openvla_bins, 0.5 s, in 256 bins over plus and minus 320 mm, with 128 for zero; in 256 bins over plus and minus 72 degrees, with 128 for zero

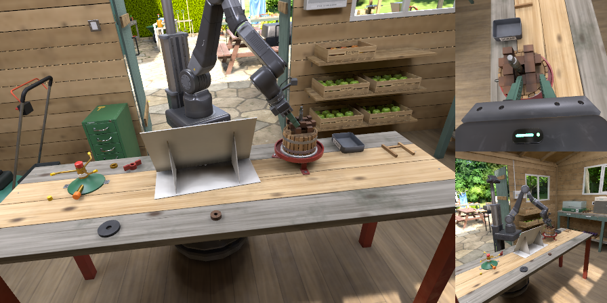R 269 -119 1104, 63 65 42, 7 50 -87, 35. Base. Camera 663, -7 -87 -50

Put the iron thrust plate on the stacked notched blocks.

109 122 103 129 135 132 81 128 128 128
